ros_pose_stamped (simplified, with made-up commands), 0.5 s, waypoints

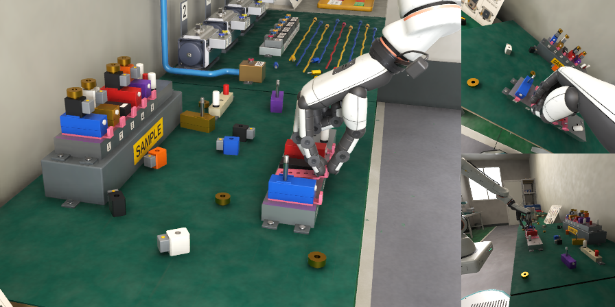R 440 222 81, -1 0 -100, 100 3 -1, 0, tips 21 55 176, 34 76 178, 8 75 178, -15 61 79, -31 60 72. Base. Camera 350 1157 517, 24 -88 -41, -96 -27 2
pose: {position: {x: 0.4402, y: 0.2219, z: 0.0813}, orientation: {x: -0.697, y: -0.718, z: 0.003, w: 0.001}}
gripper: {position: 0.0000}
thumb: {thumb_x: 0.0209, thumb_y: 0.0554, thumb_z: 0.1757}
index: {index_x: 0.0336, index_y: 0.0760, index_z: 0.1777}
middle: {middle_x: 0.0084, middle_y: 0.0752, middle_z: 0.1777}
ring: {ring_x: -0.0146, ring_y: 0.0612, ring_z: 0.0792}
little: {little_x: -0.0314, little_y: 0.0597, little_z: 0.0723}
base: {forward: 0.0000, left: 0.0000, turn_left: 0.000}

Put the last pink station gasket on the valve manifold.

pose: {position: {x: 0.4411, y: 0.2216, z: 0.0698}, orientation: {x: -0.696, y: -0.718, z: -0.003, w: -0.013}}
thumb: {thumb_x: 0.0204, thumb_y: 0.0638, thumb_z: 0.1733}
index: {index_x: 0.0326, index_y: 0.0700, index_z: 0.1757}
middle: {middle_x: 0.0082, middle_y: 0.0696, middle_z: 0.1751}
ring: {ring_x: -0.0149, ring_y: 0.0617, ring_z: 0.0788}
little: {little_x: -0.0305, little_y: 0.0591, little_z: 0.0729}
base: {forward: 0.0002, left: 0.0000, turn_left: 0.000}
